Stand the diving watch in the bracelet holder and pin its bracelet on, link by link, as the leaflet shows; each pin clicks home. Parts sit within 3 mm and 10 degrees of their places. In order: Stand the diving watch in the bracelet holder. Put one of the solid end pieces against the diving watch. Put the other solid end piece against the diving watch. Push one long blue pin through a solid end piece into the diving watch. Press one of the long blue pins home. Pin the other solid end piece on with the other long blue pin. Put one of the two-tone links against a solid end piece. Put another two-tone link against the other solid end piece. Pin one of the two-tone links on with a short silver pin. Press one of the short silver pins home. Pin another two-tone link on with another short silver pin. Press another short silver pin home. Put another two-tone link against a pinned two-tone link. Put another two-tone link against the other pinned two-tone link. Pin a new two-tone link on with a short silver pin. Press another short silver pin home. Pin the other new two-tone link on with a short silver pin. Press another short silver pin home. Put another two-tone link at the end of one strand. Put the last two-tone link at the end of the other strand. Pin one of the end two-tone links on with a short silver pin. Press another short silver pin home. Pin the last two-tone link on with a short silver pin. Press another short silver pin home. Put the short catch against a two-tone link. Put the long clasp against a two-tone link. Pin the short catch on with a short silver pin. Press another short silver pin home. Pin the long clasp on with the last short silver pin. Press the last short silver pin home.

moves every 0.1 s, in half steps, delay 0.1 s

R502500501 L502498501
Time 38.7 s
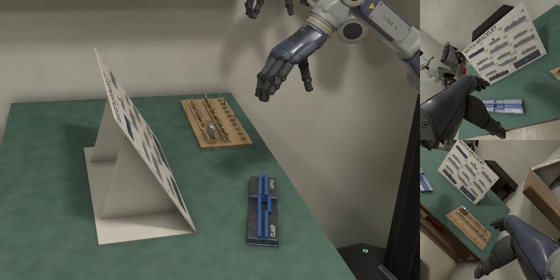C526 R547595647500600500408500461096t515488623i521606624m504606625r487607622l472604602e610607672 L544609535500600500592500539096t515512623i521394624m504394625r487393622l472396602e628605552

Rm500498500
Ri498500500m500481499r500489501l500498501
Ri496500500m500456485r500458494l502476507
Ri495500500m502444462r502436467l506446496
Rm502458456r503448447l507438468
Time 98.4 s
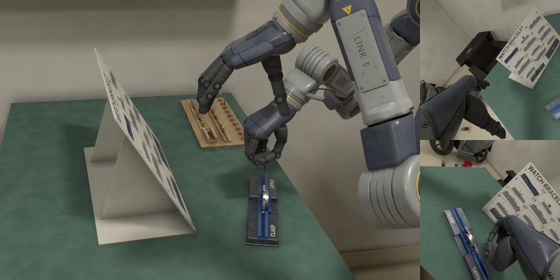C526 R533645518498600503410500457000t518539606i520551608m506544568r490541561l479540555e592632588 L517585453500600500599500484096t515512623i521394624m504394625r487393622l472396602e568596411

Rt501504499r499501499
hold
R502500501
hold
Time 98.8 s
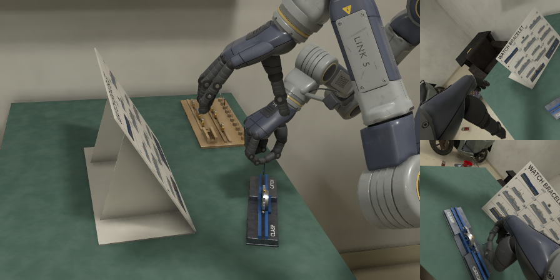C526 R534645519498600503410500457000t518539606i520551608m506544568r490542560l479540555e592632588 L517584453500600500599500484096t515512623i521394624m504394625r487393622l472396602e568596411

R502504501
R504510501
R506520500e509504505
R506526500e514506504
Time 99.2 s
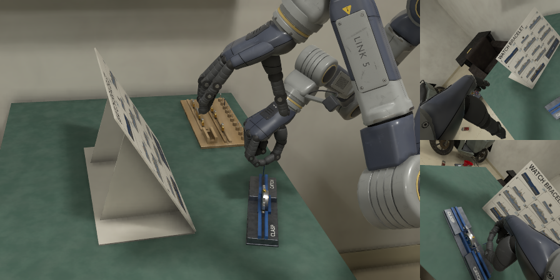C526 R534646519498600503410500457000t518539606i520551608m506544568r490542560l479540555e593632588 L517585453500600500599500484096t515512623i521394624m504394625r487393622l472396602e568596411

R504526501
R504520501
R504514501
R502510501
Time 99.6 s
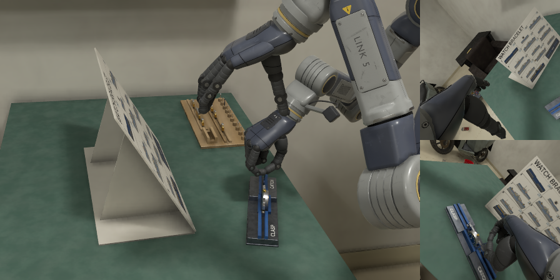C526 R534652518498600503410500457000t518539606i520551608m506544568r490542560l479540555e597634589 L517584453500600500599500484096t515512623i521394624m504394625r487393622l472396602e567596411

R501510502
R501512502
R501512502
R501512502
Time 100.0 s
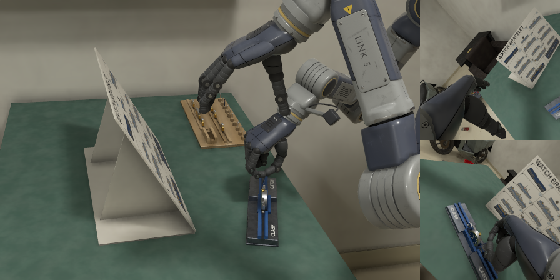C526 R534653518498600503410499457000t518539605i520552607m506544568r490542560l479540555e598635589 L517584453500600500599500484096t515512623i521394624m504394625r487393622l472396602e568596411

hold
hold
R501506502
R501500502
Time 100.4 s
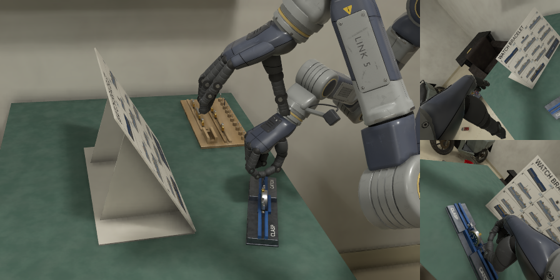C526 R534653518498600503410499457000t518539605i520552607m506544568r490542560l479540555e598635588 L517585453500600500599500484096t515512623i521394624m504394625r487393622l472396602e568596411

R501492502
R503484503
R501472502
R499466502
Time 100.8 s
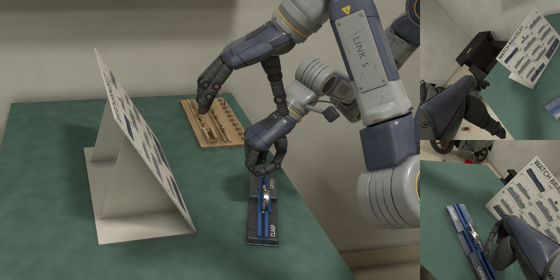C526 R534650519498600503410500457000t518539606i520552608m506544568r490542560l479540555e595634589 L517585453500600500599500484096t515512623i521394624m504394625r487393622l472396602e567596411

R499470504
R499478504
hold
R502496501
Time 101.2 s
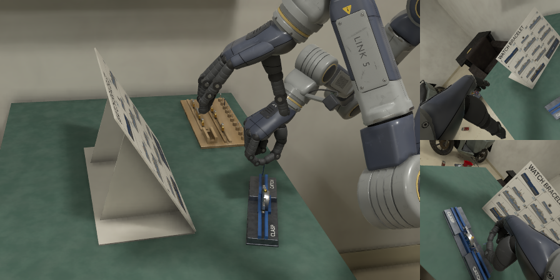C526 R533645519498600503410500457000t518539606i520552608m506544568r490542560l479540555e592632589 L517584453500600500599500484096t515512623i521394624m504394625r487393622l472396602e568596411

hold
hold
R504508501499500498500
R506516502
R508522500499500498500
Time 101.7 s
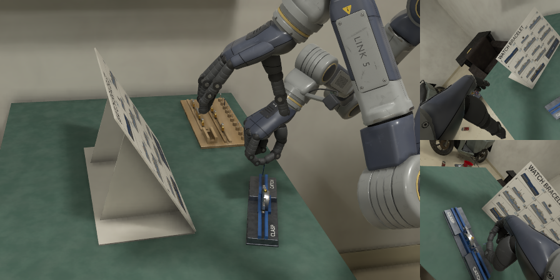C526 R534646519499600503410500457000t518539606i520552608m506544568r490542560l479540555e592632589 L517584453500600500599500484096t515512623i521394624m504394625r487393622l472396602e568596411

R510526501497500497500
R508524502
R504518501
R502512501
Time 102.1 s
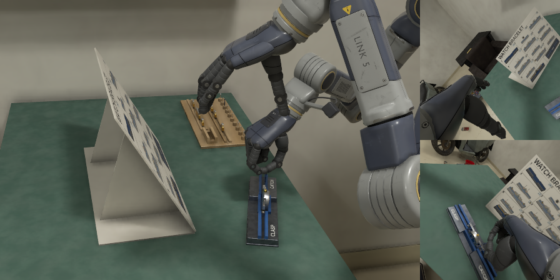C526 R535651519501600501410501457000t518539606i520552608m506544568r490542560l479540555e597634588 L517584453500600500599500484096t515512623i521394624m504394625r487393622l472396602e568596411

R501508502
R499504502
R497500503
hold
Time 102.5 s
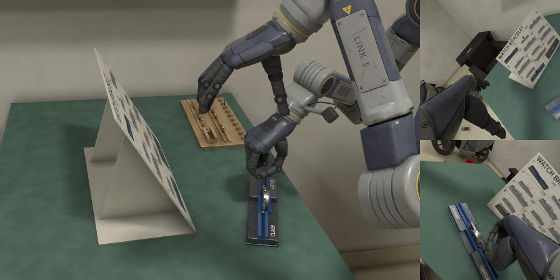C526 R535653518501600501410501457000t518539606i520552608m506544568r490542560l479540555e598635588 L517584453500600500599500484096t515512623i521394624m504394625r487393622l472396602e568596411

hold
R502502501
R504504501
R504506501
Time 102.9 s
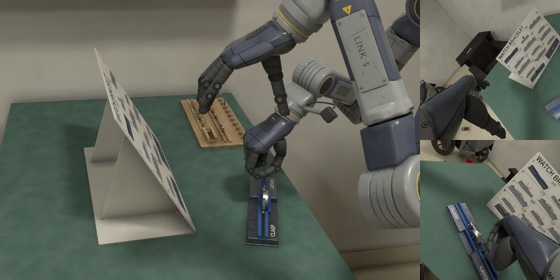C526 R534653519501600501410501457000t518539606i520552608m506544568r490542560l479540555e598635588 L517584453500600500599500484096t515512623i521394624m504394625r487393622l472396602e568596411

R504504501e499498504
hold
hold
hold
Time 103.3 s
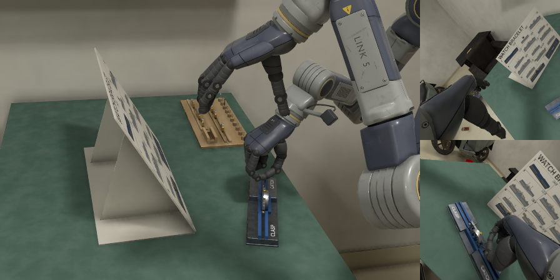C526 R535654519501600501410501457000t518539606i520552608m506544568r490542560l479540555e599635589 L517584453500600500599500484096t515512623i521394624m504394625r487393622l472396602e568596411

hold
hold
hold
R502498501
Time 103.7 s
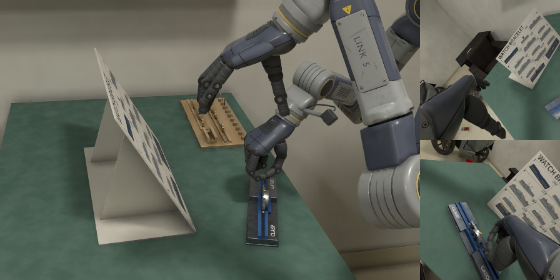C526 R535654519501600501410501457000t518539606i520552608m506544568r490542560l479540555e599635589 L517584453500600500599500484096t515512623i521394624m504394625r487393622l472396602e568596411

hold
hold
R501506502
R501512502
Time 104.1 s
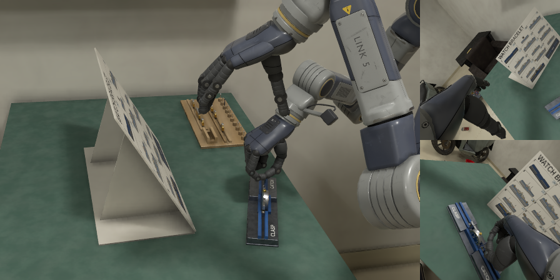C526 R535654518501600501410501457000t518539606i520552608m506544568r490542560l479540555e598635588 L517585453500600500599500484096t515512623i521394624m504394625r487393622l472396602e568596411

R501516502
R503522503
R503524503
R501520502
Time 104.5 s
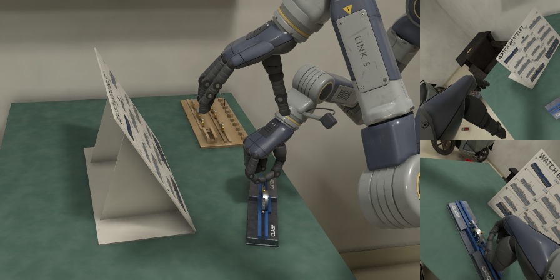C526 R534657519500600501410501457000t518539606i520552607m506544568r490542560l479540555e601636588 L517584453500600500599500484096t515512623i521394624m504394625r487393622l472396602e568596411

R504522501
R504520501
R502508501
R504500501t501502499i500497499
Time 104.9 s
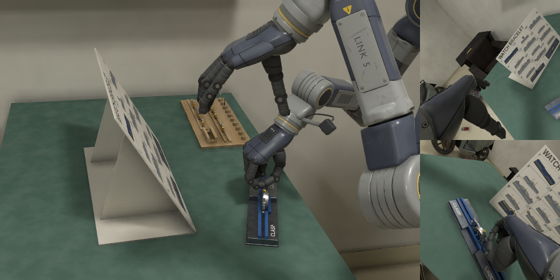C526 R534660519500600501410501457000t518539606i520552607m506544568r490542560l479540555e602637588 L517585453500600500599500484096t515512623i521394624m504394625r487393622l472396602e568596411

R504498501t500501500i500499500
Rt500499500i500501500
Rt500498500i500503500
Rt500496500i500504500
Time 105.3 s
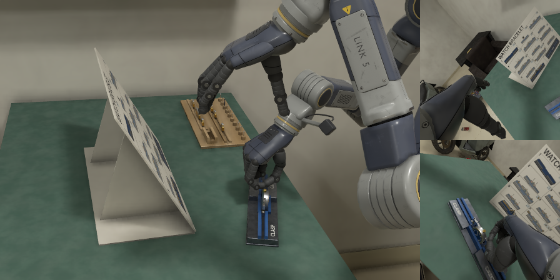C526 R535660519501600501410501457000t518539606i520552608m506544568r490542560l479540555e602637588 L517585453500600500599500484096t515512623i521394624m504394625r487393622l472396602e568596411

Rt500495501i500505500
Rt500495501
Rt500498500i499504500m500500502r500500501l500500501
Rt500500499i499503500m500500504r500500502l500499502
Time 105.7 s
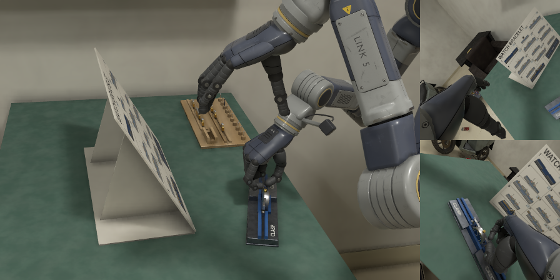C526 R535660519501600501410501457001t518534607i520557608m506544568r490542560l479540555e602636588 L517584453500600500599500484096t515512623i521394624m504394625r487393622l472396602e568596411

Rm500499505l500499504
Rt500501500i499501500r500500502l501499503
Rm500500502r500500502l501499502
Rr500500502l501500501
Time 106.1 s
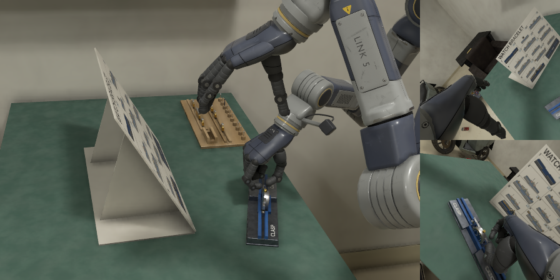C526 R535660519501600501410501457002t518534606i518560608m506543573r490541564l479539559e602636588 L517584453500600500599500484096t515512623i521394624m504394625r487393622l472396602e568596411

Rl500500501
Rm500500501r500499501
Rt500499500r500499501
R502492501
R500486500r500499501
R495488497
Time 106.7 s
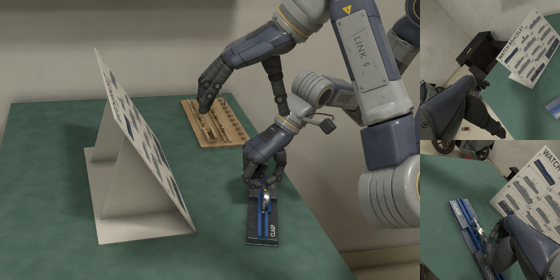C526 R534659519501600501410501457003t517534606i518560608m506543574r490541565l478539559e602636588 L517584453500600500599500484096t515512623i521394624m504394625r487393622l472396602e568596411

R489494493r500500501
R489502495
R495508497
R498512499
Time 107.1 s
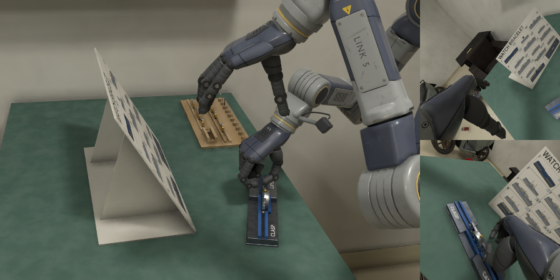C526 R532658517501600501410501457003t517534606i518560608m506543574r490540566l478539559e598635588 L517585453500600500599500484096t515512623i521394624m504394625r487393622l472396602e568596411

R502514501
R504514501
R504516501
R504506501t501499502
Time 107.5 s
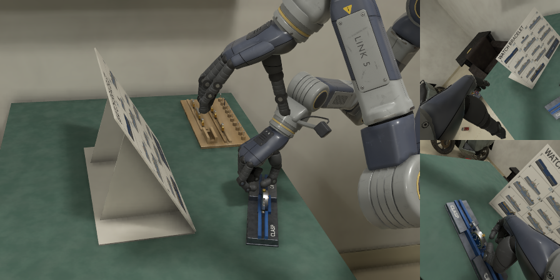C526 R532660517500600501410501457001t517535604i518560608m506543574r490540566l478539559e599635587 L517584453500600500599500484096t515512623i521394624m504394625r487393622l472396602e568596411

R504498501t501498503
R502492501t501497504
R502490501
R504490501t500498502
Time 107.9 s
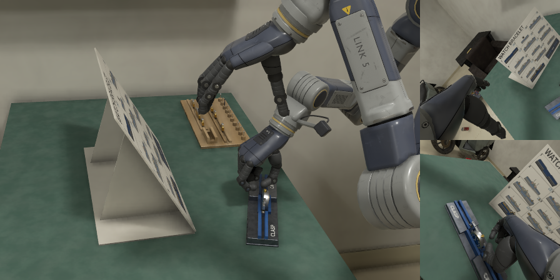C526 R532659517501600501410501457003t518533607i518560608m506543574r490540566l478539559e598635587 L517585453500600500599500484096t515512623i521394624m504394625r487393622l472396602e568596411

Rt500500499
hold
R501500502
R501498502
R501490502t499501500
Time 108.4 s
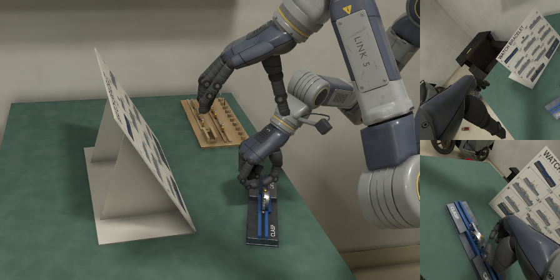C526 R532659517501600501410501457003t518533606i518560608m506543574r490540566l478539559e598635587 L517584453500600500599500484096t515512623i521394624m504394625r487393622l472396602e568596411

R501480504
R500474523500506500500e493494511
R498474547500510500500e508498517
R494482575500514500500e530506518
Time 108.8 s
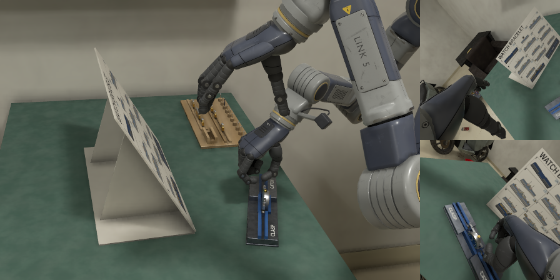C526 R532655519501600501409501458002t517534606i518560608m506543574r490540566l478539559e597634588 L517585453500600500599500484096t515512623i521394624m504394625r487393622l472396602e568596411

R491490595500518500500e547512517
R490496607502522501500e552512514
R492498610502522501500e549512509
R492500610502522501500e545510504
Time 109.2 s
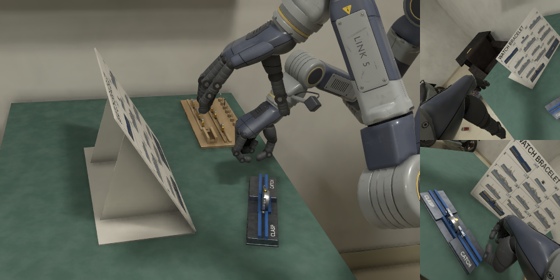C526 R529653541501600501404501473002t517534606i518560608m506543574r490540566l478539559e609637592 L517584453500600500599500484096t515512623i521394624m504394625r487393622l472396602e568596411

R489500611502522501500e536508503
R489500611502522501500e528504505
R489500611500524500500e521500508
R490498609500524500500e513498512
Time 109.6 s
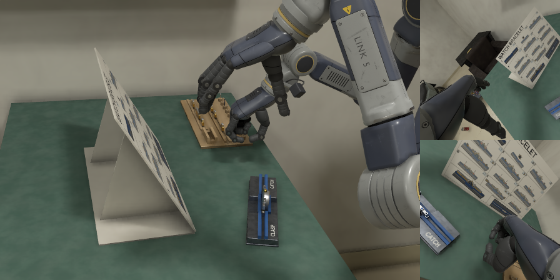C526 R527653562500600502401501487002t517534606i518560608m506543574r490540566l478539559e616638592 L517585453500600500599500484096t515512623i521394624m504394625r487393622l472396602e568596411

R489498611502522501500e508496517
R492500610502522501500e503494519
R492500610502522501500
R490498609502522501500
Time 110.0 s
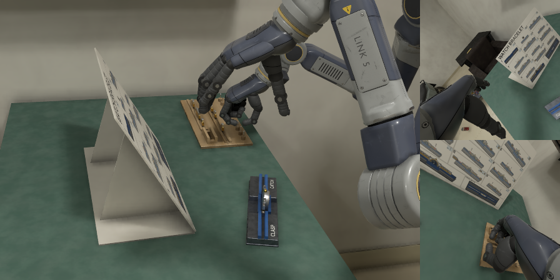C526 R524653586501600502400501504002t517534606i518560608m506543574r490540566l478539559e618638595 L517584453500600500599500484096t515512623i521394624m504394625r487393622l472396602e568596411

R489498611502522501500
R489498611502522501500
R490498609502522501500e490480537
R490498609502524501500e490478539
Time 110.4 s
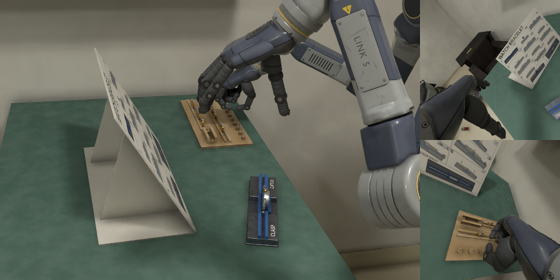C526 R522653610501600503402501521002t517534606i518560608m506543574r490540566l478539559e617635601 L517584453500600500599500484096t515512623i521394624m504394625r487393622l472396602e568596411

R492500610500524500500e486478538
R491500605502522501500e484476535
R490502599501520502500
R493506579501516502500
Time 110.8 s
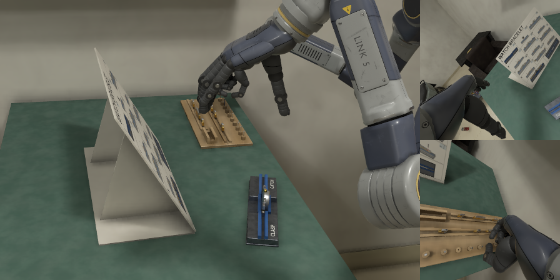C526 R519653634502600503407501537002t517534606i518560608m506543574r490540566l478539559e614630610 L517584453500600500599500484096t515512623i521394624m504394625r487393622l472396602e568596411

R496512555502512501500
R499516529
R502516509
R502510501
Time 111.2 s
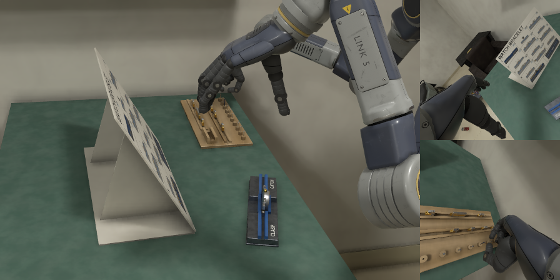C526 R518656647502600503411500546002t517534606i518560608m506543574r490540566l478539559e612628612 L517584453500600500599500484096t515512623i521394624m504394625r487393622l472396602e568596411

hold
hold
hold
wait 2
R501498498
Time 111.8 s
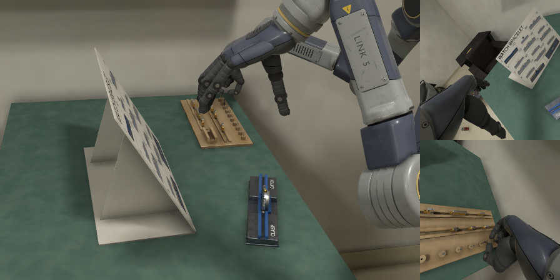C526 R518657647502600503411500546002t517534606i518560608m506543574r490540566l478539559e612628612 L517584453500600500599500484096t515512623i521394624m504394625r487393622l472396602e568596411

hold
R502500499
hold
hold
R500504500
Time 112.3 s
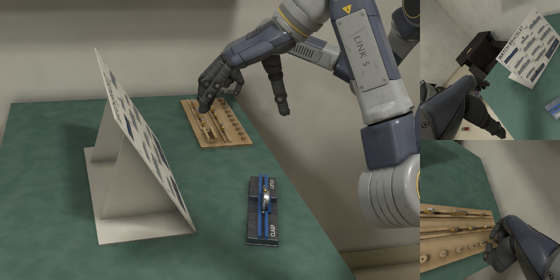C526 R518657647502600503411500546002t517534606i518560608m506543574r490540566l478539559e612628612 L517584453500600500599500484096t515512623i521394624m504394625r487393622l472396602e568596411

R498510499
R498514499
R499514502
R499514502
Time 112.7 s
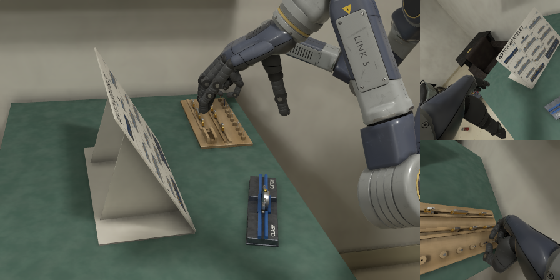C526 R517659647502600503411500546002t517534606i518560608m506543574r490540566l478539559e612628612 L517584453500600500599500484096t515512623i521394624m504394625r487393622l472396602e568596411

R500510500
R502504499
hold
R502500501
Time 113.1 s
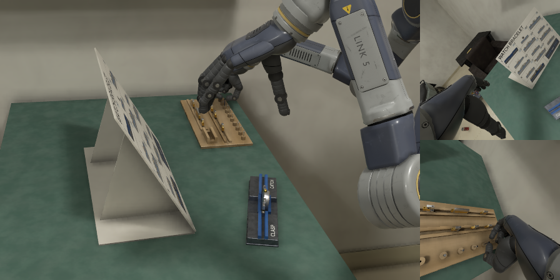C526 R517662647502600503411500546002t517534606i518560608m506543574r490540566l478539559e612629611 L517584453500600500599500484096t515512623i521394624m504394625r487393622l472396602e568596411

Rt500503500i500496500
Rt500504500i500495500
hold
Rt500503500i500495500
Ri500495500
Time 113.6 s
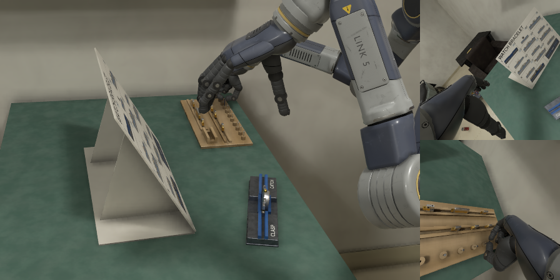C526 R517662647502600503411500546000t517537607i519556608m506543574r490540566l478539559e612629611 L517584453500600500599500484096t515512623i521394624m504394625r487393622l472396602e568596411

hold
Rt500500499i500499499
Rt501503497i501497497m500500498r500500498l501500499
Rm500500497r500500497l501500498
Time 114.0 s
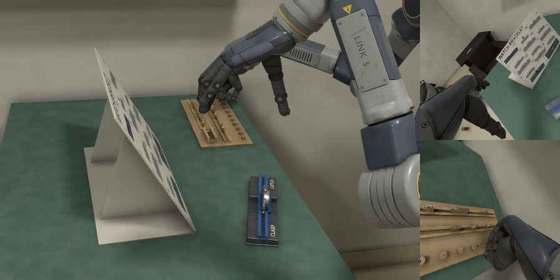C526 R517662647502600503411500546000t517538607i519553608m506543574r490540566l478539559e612629611 L517584453500600500599500484096t515512623i521394624m504394625r487393622l472396602e568596411

Rt501504498m500500497l501500497
Ri500497499m500500497r500500497
Rt500502500m500500497l500501498
Rr500501498
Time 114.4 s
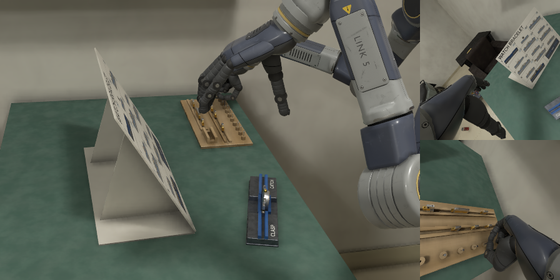C526 R517662647502600503411500546000t518539605i519552607m506543571r490540563l479539557e612629611 L517584453500600500599500484096t515512623i521394624m504394625r487393622l472396602e568596411

R502498499m500500498r500501498l500501499
R502492499
R502482501
R502472501t501503499i501497498l500500499
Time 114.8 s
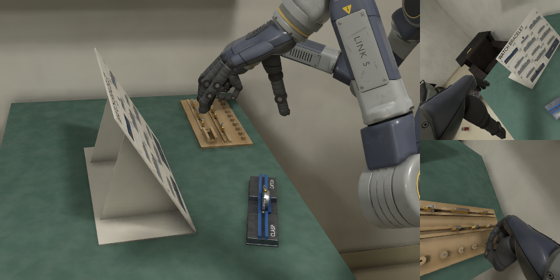C526 R517661647502600503411500546000t517539606i519552608m507544568r490541561l479540555e612628611 L517584453500600500599500484096t515512623i521394624m504394625r487393622l472396602e568596411

R502466499
R503454488
R503446472500496500500e496490514
R507454442500490500500
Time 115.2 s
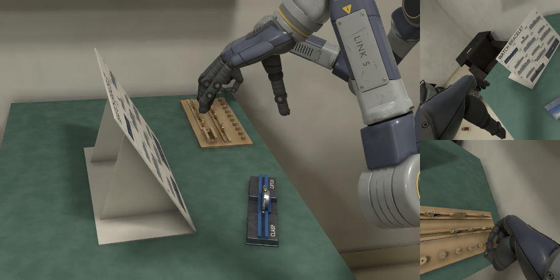C526 R517652645502600503411500545000t518539606i520552608m507543568r490541560l478540554e611627613 L517584453500600500599500484096t515512623i521394624m504394625r487393622l472396602e568596411

R512466416500484500500
R512482400498480499500
R512492393498480499500
R512498392500480500500t500504498i500495497m500501499r500501499e509518473
